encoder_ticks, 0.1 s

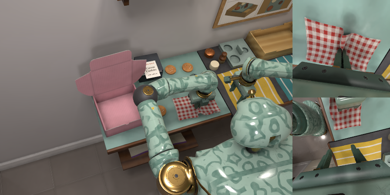R joints 109 47 -86 123 135 -115 20, 439 -178 104, 0 1 -100, 100 7 1, 60. L joints 107 8 -100 94 120 -95 115, 470 -24 13, 0 0 -100, 0 -100 0, 3. Torso joints 208. Base. Camera -79 427 1145, 49 -17 -86, -24 -97 5
3283,2588,1074,3448,3581,736,2276,60,3260,2140,905,3122,3417,964,3354,3,208,0,0,2048

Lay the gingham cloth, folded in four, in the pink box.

3283,2587,1074,3446,3582,736,2276,60,3255,2140,903,3119,3411,966,3351,5,208,0,0,2048
